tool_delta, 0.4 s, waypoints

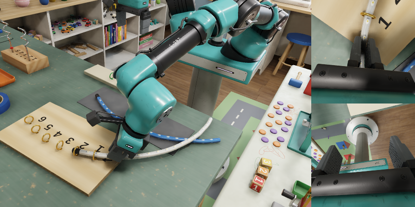R -59 296 867, 0 100 0, -80 0 59, 94. L -66 487 445, -45 89 2, 3 0 100, 12. Camera 530, 4 59 81, 100 -7 0

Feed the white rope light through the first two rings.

R500500500 L505500503500500502488
